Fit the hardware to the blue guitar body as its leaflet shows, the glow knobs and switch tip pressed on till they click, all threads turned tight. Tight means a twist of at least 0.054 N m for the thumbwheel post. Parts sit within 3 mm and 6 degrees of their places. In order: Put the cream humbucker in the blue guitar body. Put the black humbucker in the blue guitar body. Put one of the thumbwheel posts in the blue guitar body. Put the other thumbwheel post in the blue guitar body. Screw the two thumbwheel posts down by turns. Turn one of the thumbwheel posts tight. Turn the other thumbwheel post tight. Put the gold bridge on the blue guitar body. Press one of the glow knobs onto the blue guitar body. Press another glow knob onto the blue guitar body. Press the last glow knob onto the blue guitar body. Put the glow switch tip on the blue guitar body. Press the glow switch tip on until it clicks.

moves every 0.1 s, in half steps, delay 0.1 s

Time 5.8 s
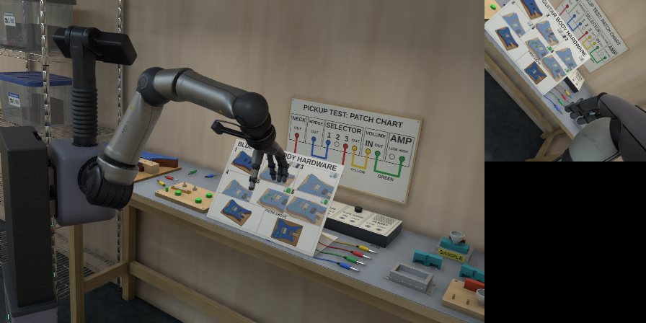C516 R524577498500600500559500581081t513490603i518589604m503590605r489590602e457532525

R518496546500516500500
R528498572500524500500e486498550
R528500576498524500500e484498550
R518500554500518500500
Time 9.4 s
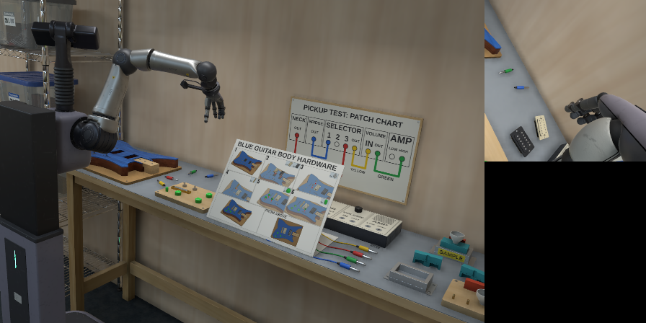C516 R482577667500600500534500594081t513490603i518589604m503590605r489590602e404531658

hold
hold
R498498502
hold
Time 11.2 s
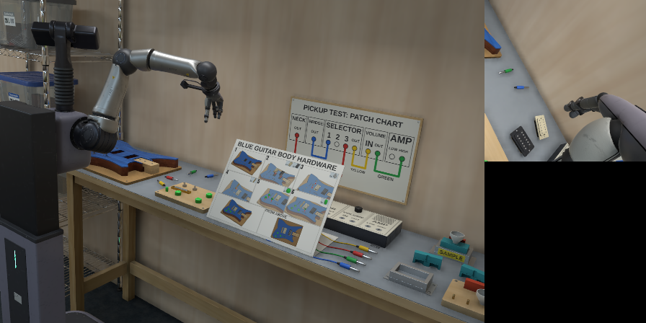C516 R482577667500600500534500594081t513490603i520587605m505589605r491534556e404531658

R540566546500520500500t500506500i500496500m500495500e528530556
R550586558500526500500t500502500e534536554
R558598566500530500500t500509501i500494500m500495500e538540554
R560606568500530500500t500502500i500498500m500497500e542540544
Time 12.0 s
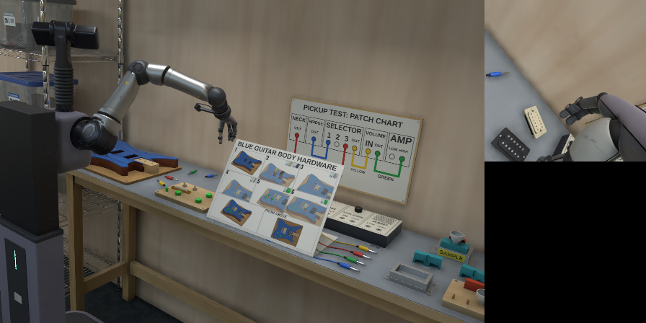C516 R497602683500600500557500582054t513508605i520574606m505575605r491534555e415542672

R564608570500532500500e550574546
R562606570500532498500e548582548
R560604570500530498500e546588544
R556600566502528498500e542588538
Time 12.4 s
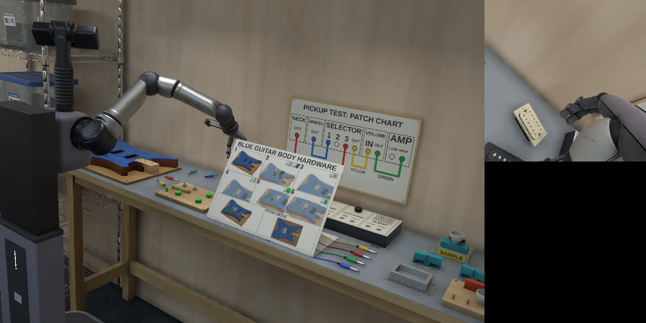C516 R507619694499600500570501571060t513503605i520575606m505576605r491534556e423553680

R550592556502526498500
R540582546502522498500
R528572534
R516560520500510498500
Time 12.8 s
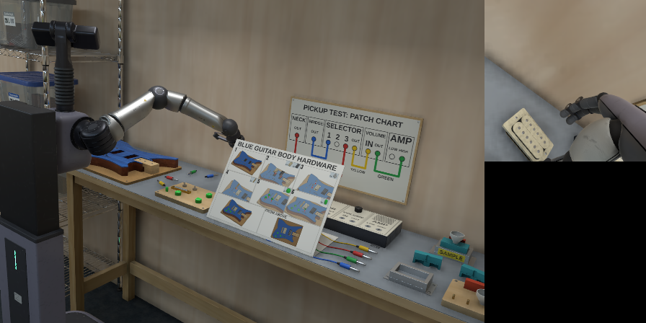C516 R516634704500600500580500561060t513503605i520575606m505576605r491534556e429566685

R508540510
hold
hold
hold
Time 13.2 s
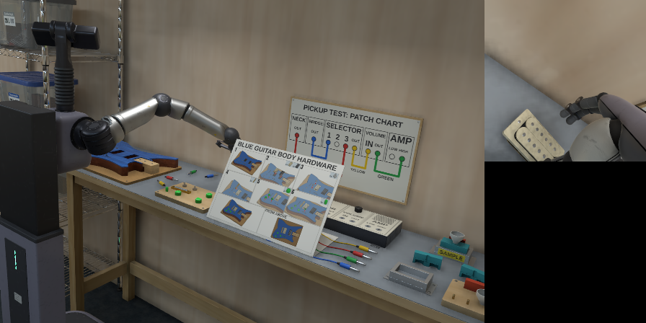C516 R518642706500600500582500557060t513503605i520575606m505576605r491534556e431572686

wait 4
R496496498
hold
hold
hold
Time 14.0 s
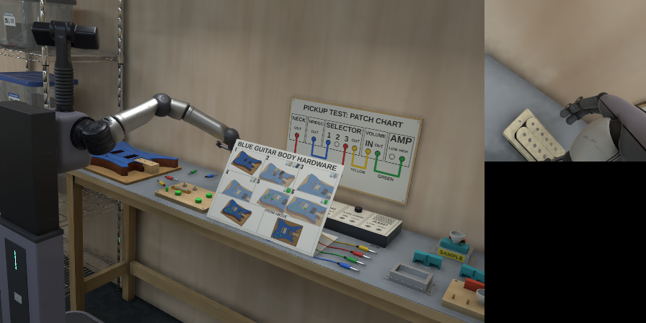C516 R518642706500600500582500557060t513503605i520575606m505576605r491534556e431572686

R498518500
R498536500
R498550500
R498548500
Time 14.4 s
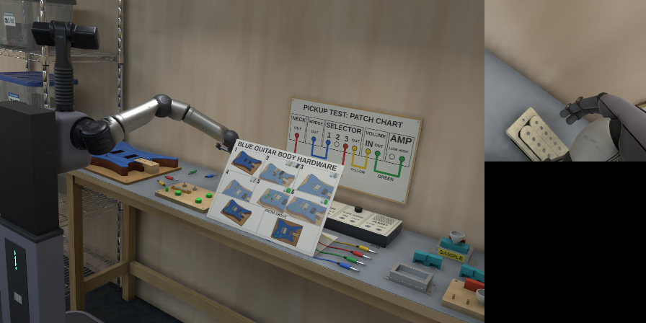C516 R518646706500600500582500557060t513503605i520575606m505576605r491534556e432572686

R496532500
R496516500
hold
hold
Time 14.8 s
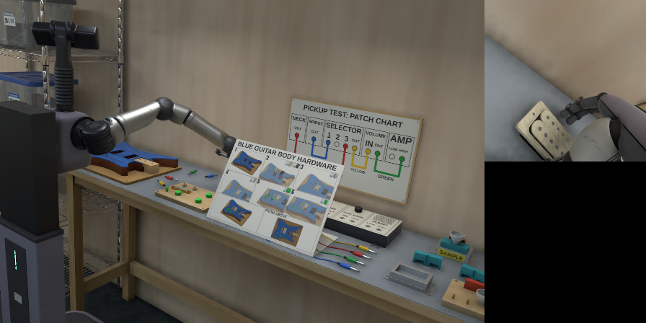C516 R518651706500600500582500557060t513503605i520575606m505576605r491534556e433575686

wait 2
R498500498500500502500t500503500i500496500m500495500
R498502498
Rt500503500m500495500e502508502
Rt500503500i500496500m500495500
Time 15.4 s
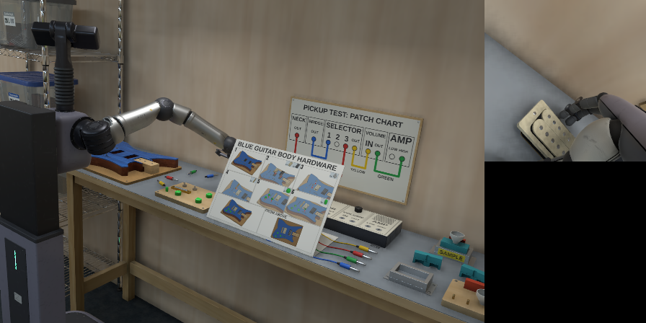C516 R518651706500600500582500557055t513505605i520573606m505572605r491534556e434576686

Rt500503500i500496500m500495500
Rt500503500i500496500m500495500
Rt500503500i500496500m500495500
Rt500503500i500495500m500495500
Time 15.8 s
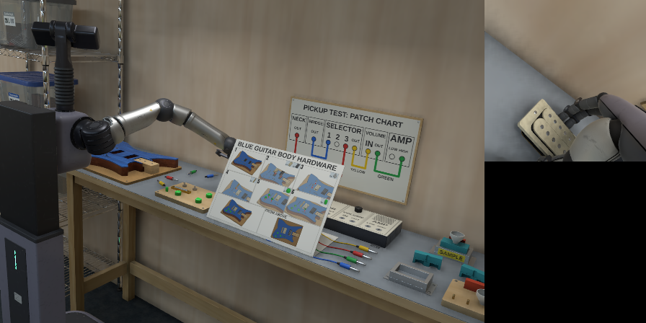C516 R518652706499600500582501557047t513508605i520568606m505567605r491534556e434576686

Rt500504500i500495500m500499500
Rt500499500i500494500m500501500
Rt500503499i500498499m500498499r500500499
Rt500511499i500495499m500494499r500500498
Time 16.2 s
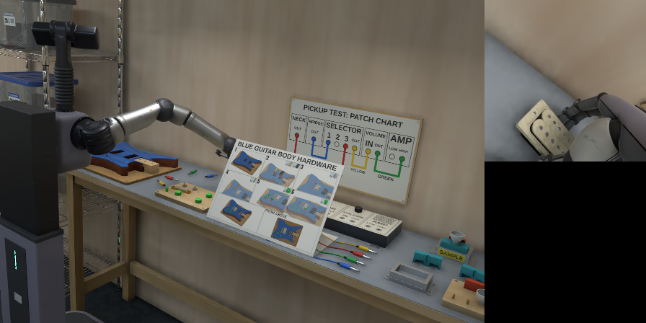C516 R518652706499600500582501557043t513509605i520564606m505565605r491534556e434576686

Rt501520497i499493498m500490497r500500497
Rt501521497i499491499
R498490500t502522496i499489498m499489497r500500498
R496482500r500500498
R492462502502498498500r500500498
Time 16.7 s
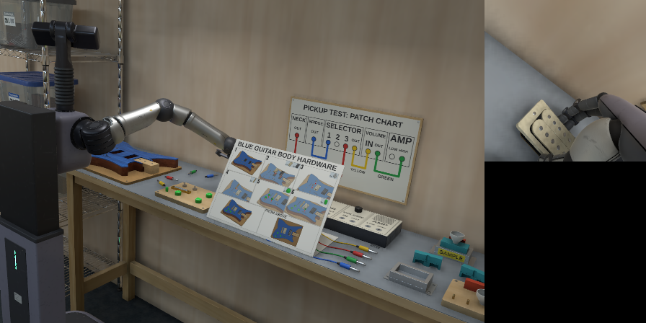C516 R518652706499600500582501557040t513511604i520563605m505563605r491534553e434576686

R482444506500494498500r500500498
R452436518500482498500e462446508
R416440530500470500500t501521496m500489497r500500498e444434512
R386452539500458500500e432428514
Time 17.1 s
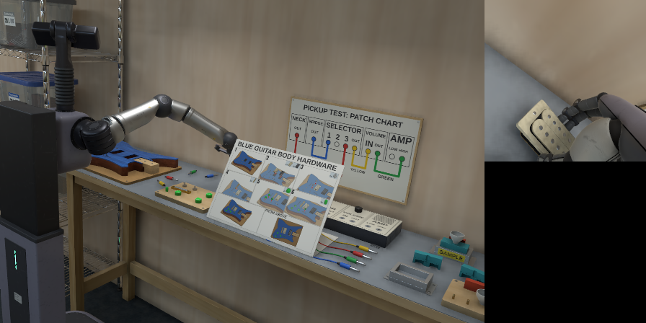C516 R516645707500600500580500559040t513511604i520563605m505563605r491534550e431571686

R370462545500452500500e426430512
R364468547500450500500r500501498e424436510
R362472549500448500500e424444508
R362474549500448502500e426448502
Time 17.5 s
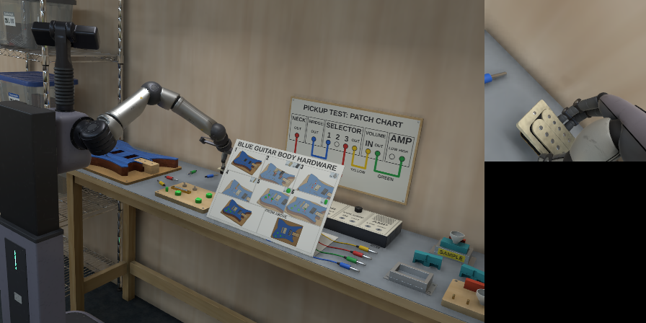C516 R498639714500600500565499576040t513511604i520563605m505563605r491534549e420560688

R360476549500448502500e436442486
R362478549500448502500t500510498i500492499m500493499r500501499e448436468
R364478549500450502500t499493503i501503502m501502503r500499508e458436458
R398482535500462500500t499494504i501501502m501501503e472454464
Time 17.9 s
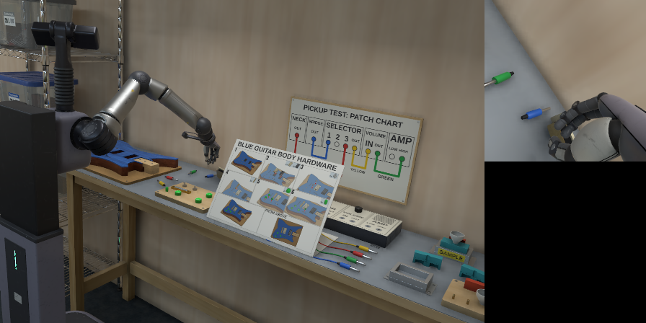C516 R477635721500600501541499591007t514532601i519551603m505551602r491535547e409551687

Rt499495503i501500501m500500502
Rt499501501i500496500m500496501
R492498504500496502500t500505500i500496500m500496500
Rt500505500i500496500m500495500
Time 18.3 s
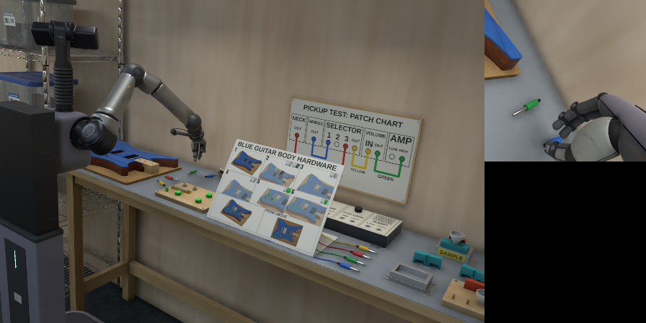C516 R465633726500600500526499597012t513526604i520551605m505551605r491534555e405545682

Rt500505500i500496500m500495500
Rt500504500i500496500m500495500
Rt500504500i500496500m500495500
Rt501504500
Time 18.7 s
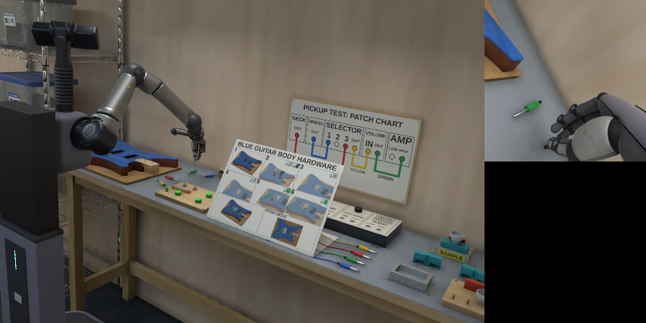C516 R465633726499600501525500597001t513532604i520546605m505545605r491534555e405545682

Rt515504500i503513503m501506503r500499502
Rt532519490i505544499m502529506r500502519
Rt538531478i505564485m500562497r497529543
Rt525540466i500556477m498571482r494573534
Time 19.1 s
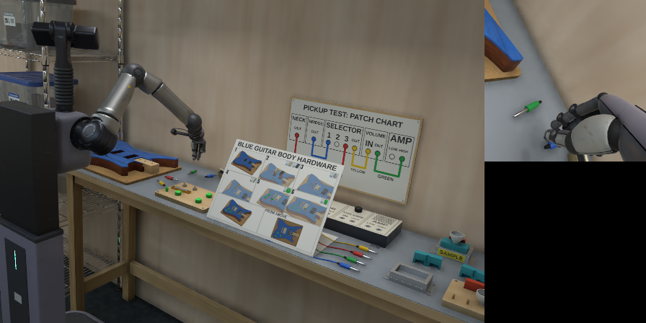C516 R465633726499600500525500597005t528538604i523561608m506552609r492533561e406545682

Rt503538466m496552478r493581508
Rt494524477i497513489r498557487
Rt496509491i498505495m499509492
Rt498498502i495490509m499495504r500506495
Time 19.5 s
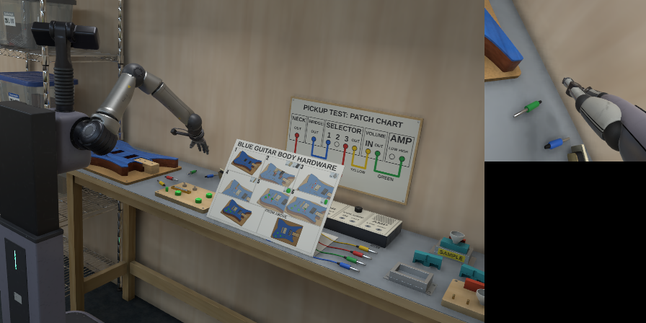C516 R465633726499600500525500597024t552583565i523616586m504623592r485612591e406545682

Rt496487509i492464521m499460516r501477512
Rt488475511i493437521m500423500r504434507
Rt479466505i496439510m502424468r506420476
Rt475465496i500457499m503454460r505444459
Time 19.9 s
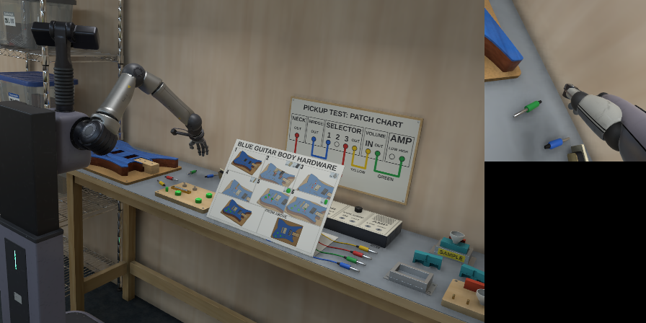C516 R465633726499600500525500597000t544573573i515584606m502582605r487589600e406545682

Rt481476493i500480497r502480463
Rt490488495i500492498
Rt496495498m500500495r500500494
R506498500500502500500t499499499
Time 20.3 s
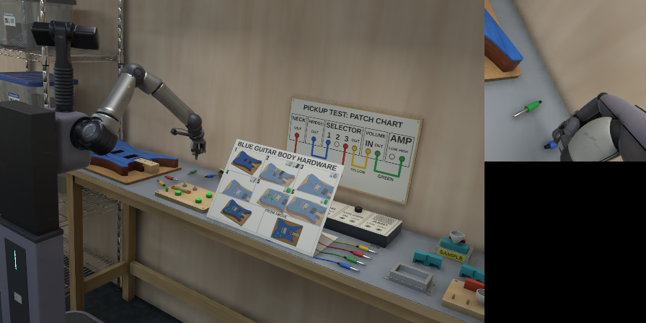C516 R465633726499600501525500597000t520540569i514543605m505536566r491534558e406545682

R530502504500510500500t499498499
R562506508500518498500
R594512513500528498500t499499500
R618516515500534498500t499500500
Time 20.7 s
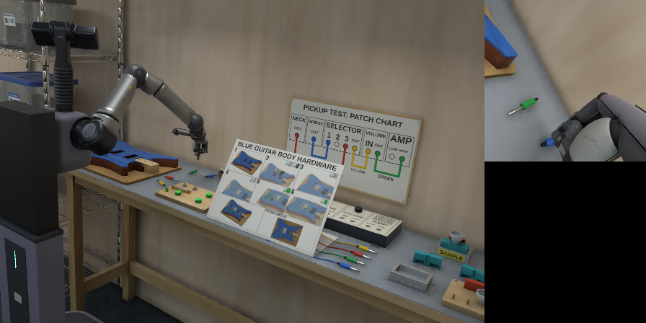C516 R468633726499600500529500596000t519538568i514541605m505537562r492534556e408547683

R626516515500536500500t499500500
R626516515500536498500e562574524
R612516513500534498500e556576524
R594520511500528498500
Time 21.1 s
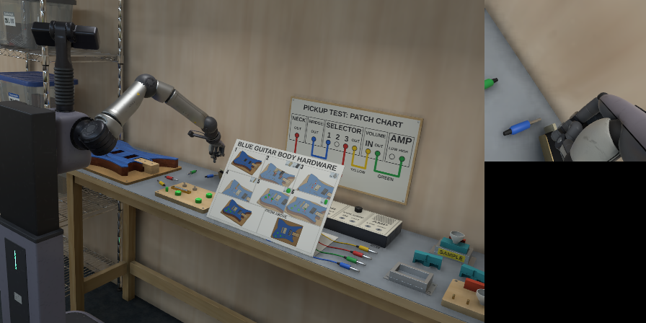C516 R487636729499600500546500589000t518537568i514541605m505537562r492534556e418556686

R564528508500520498500
R536534504
R514526502
hold
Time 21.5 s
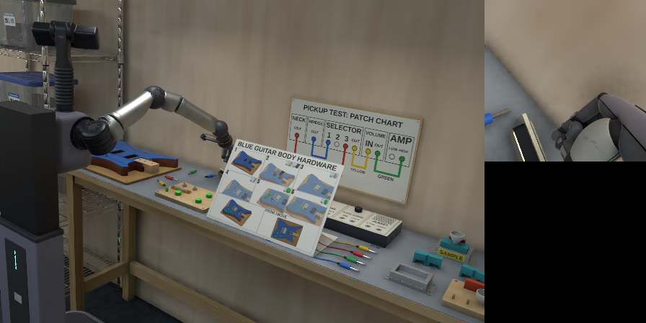C516 R500640730500600500557500582000t518537568i514541605m505537562r492534556e424566689

hold
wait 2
R498498500
R498502500
R500506498500502500500
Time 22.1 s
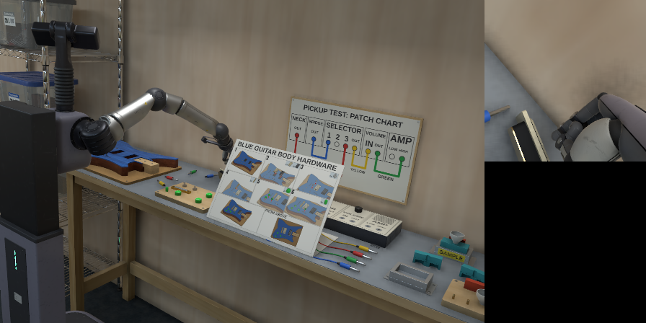C516 R501642730500600500557500582000t518537568i514541605m505537562r492534556e425567689

R500510498
R498512498
R496512498
R494510496
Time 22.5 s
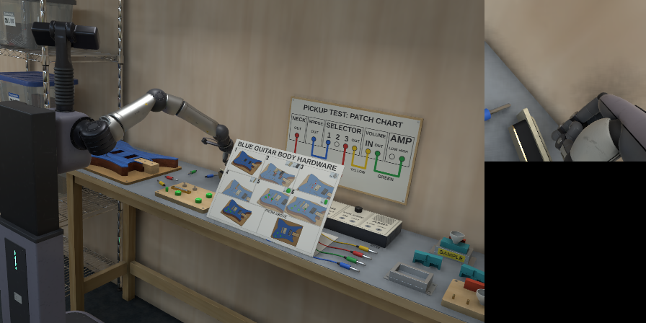C516 R501644730500600500558500581000t518537568i514541605m505537562r492534556e426568689

R492508496
R490504494
R488500494
R486498492
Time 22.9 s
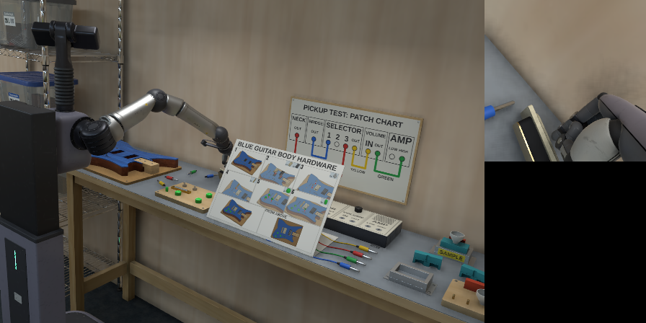C516 R500646730500600500558500581000t518537568i514541605m505537562r492534556e426568689

R486498492
R486498492
R486496492
R486496494
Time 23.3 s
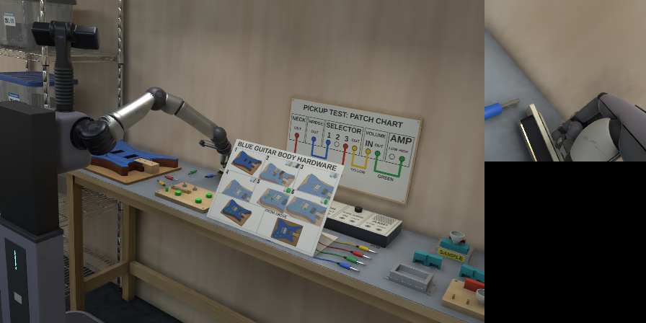C516 R499646728500600500558500581000t518537568i514541605m505537562r492534556e425566688

R484496492
R486496492
R486496492
R486496494
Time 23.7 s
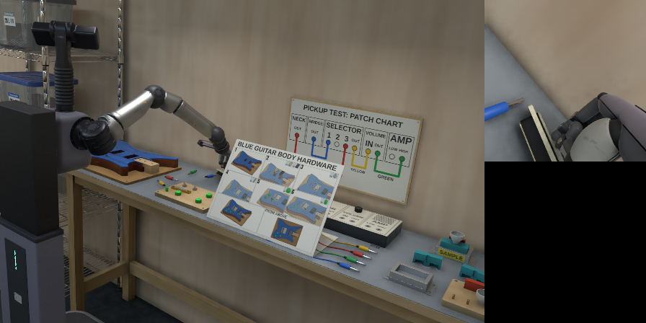C516 R497646727500600500558500581000t518537568i514541605m505537562r492534556e424564688

R486496494
R488496494
hold
hold
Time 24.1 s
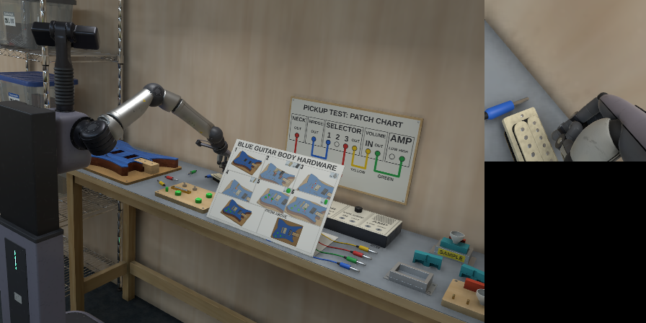C516 R495645726500600500558500581000t518537568i514541605m505537562r492534556e423563688

hold
hold
R496490500500504500500
R496482498500510500500
R494480498500520500500
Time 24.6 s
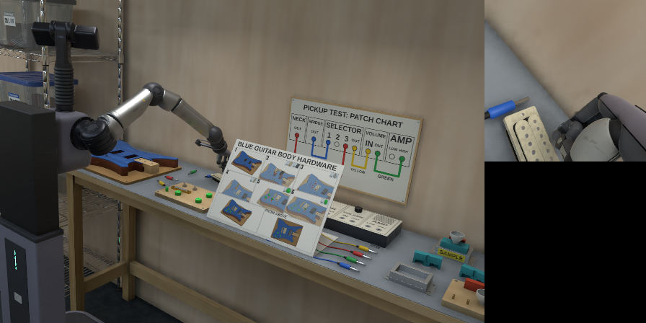C516 R495645726500600500559500581000t518537568i514541605m505537562r492534556e423562687

R492484498500528500500e466496520
R490488498500532500500
R488492498500534498500
R490492496500534498500
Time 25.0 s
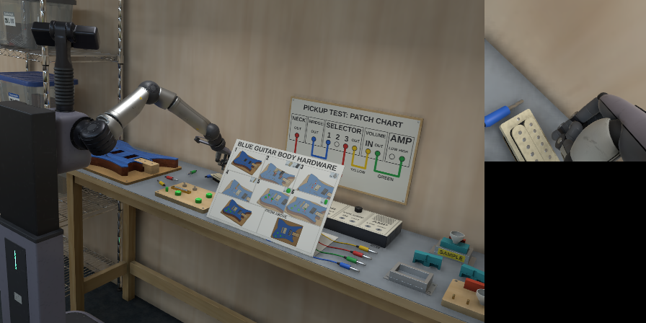C516 R494643726500600500570500572000t518537568i514541605m505537562r492534556e419561690

R490494496500530498500
R492494496500526500500
R492496498500520500500
R496496498500514500500
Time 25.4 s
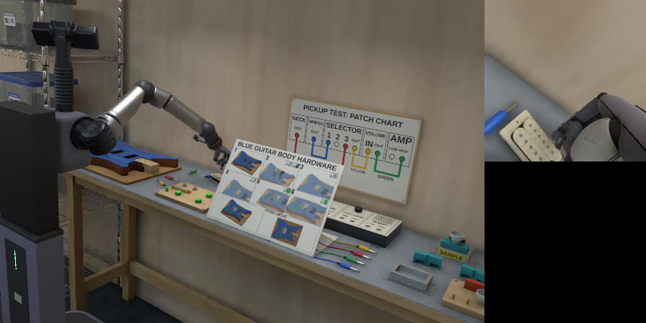C516 R493642725500600500580500560000t518537568i514541605m505537562r492534556e413561693

R496496500
hold
hold
hold
hold
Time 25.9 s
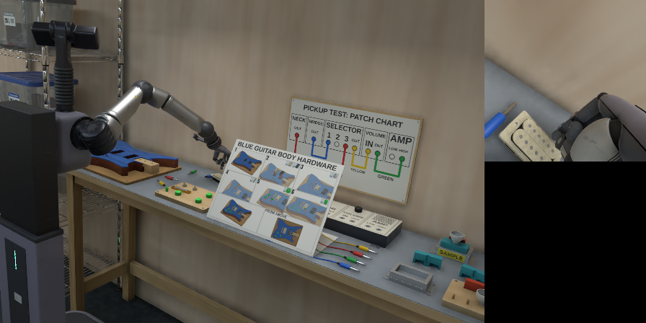C516 R493642725500600500583500556000t518537568i514541605m505537562r492534556e411562694

Rt500500507i499507502m500500504
Rt498492525i500522504m499502518
Rt496472535i501537502m499519535
Rt495457528i505538498m500546537
Rt497462513i504523498m501544524
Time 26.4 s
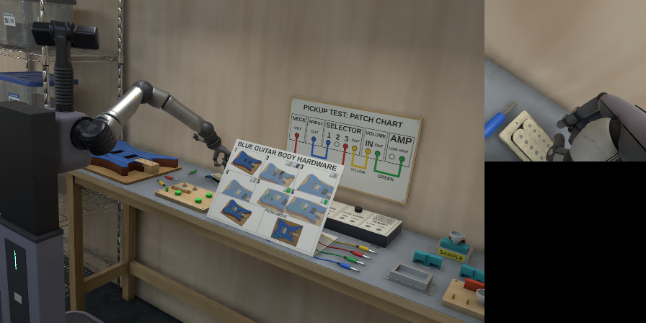C516 R493642725500600500583500556021t515523598i514568608m504545590r492534556e411562694

Rt499479501i504512497m501531507
Rt500490498i503508498m501515500
Rm500509499
Rm500505500
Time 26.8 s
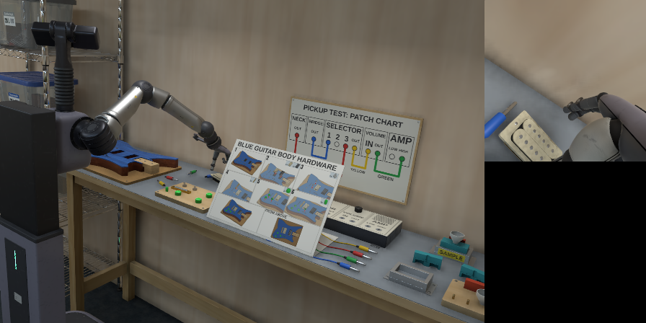C516 R493642725500600500583500556081t513492604i519587605m505586605r492534556e411562694

hold
Rt500506501i500495501m500496500
R494502498t500508501i500487501m500488500
R492504498t500508501m500488500
R490504498500498500500t499505500i500496500m500495500
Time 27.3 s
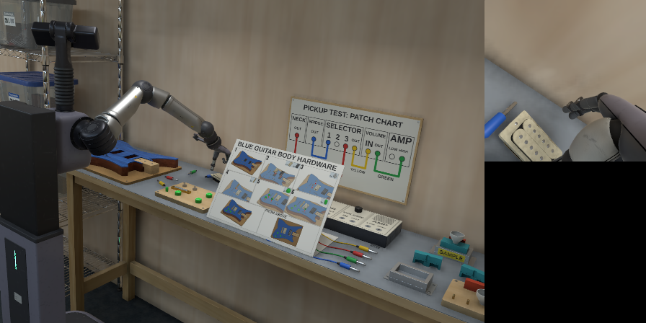C516 R492642725500600500583500556076t513495604i520582606m505585605r492534556e411562694

Rt499504500i500498500m500496500
Rt500504500
Rt500507501i500496500m500495500r500500499
Rt500502500i500499500m500499500r500500499
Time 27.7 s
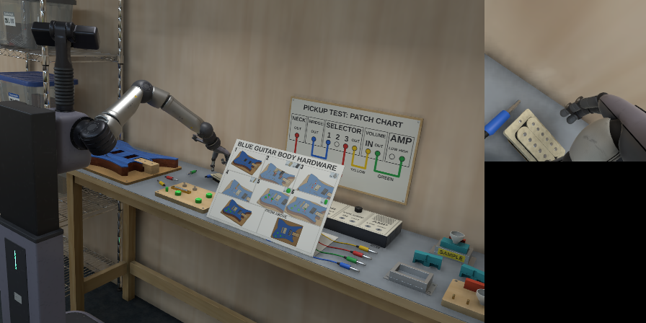C516 R492642725500600500582500557063t512501605i520576606m505577605r492534556e411561694

Rt500509500i500496500m500495500
R498500500t500498499i500501500m500501500r500500501
R498516500r500500501
R498536500
R500548500500502500500t500498500
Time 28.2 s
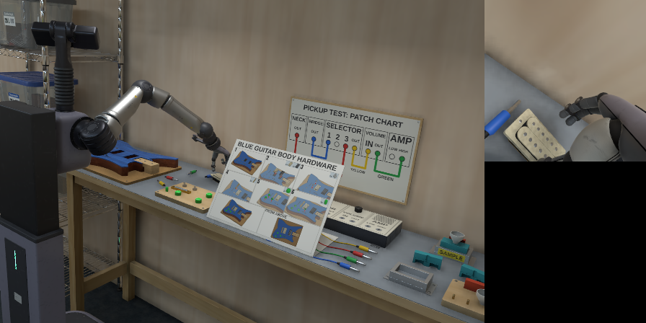C516 R492643725500600500582500557057t513505604i520574606m505575605r492534555e412562694

R500548500
R498532500
R496518498500500500500
hold
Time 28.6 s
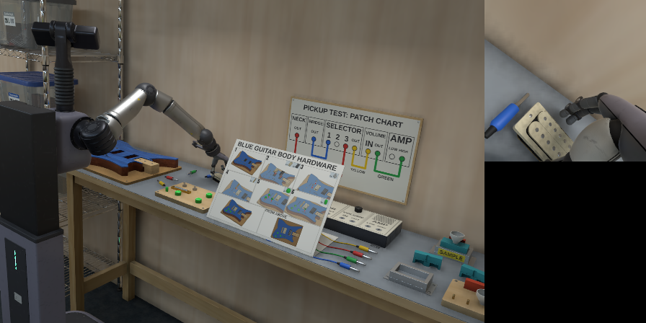C516 R492650725500600500583500556060t512503604i520575606m505575605r492534556e415564694

hold
R498498500
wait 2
R498498500t500504500i500498500m500497500
R498500500t500505500i500496500m500495500
